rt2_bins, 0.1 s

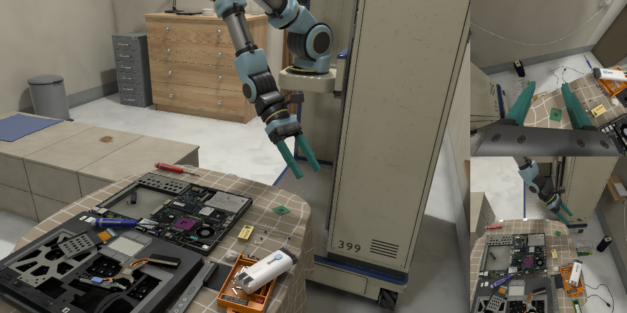R 623 2 118, 34 66 -67, 91 -42 4, 54. Camera 1417 174 513, -83 -38 -41, -41 91 0

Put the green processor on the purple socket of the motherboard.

0 130 117 119 122 133 122 83
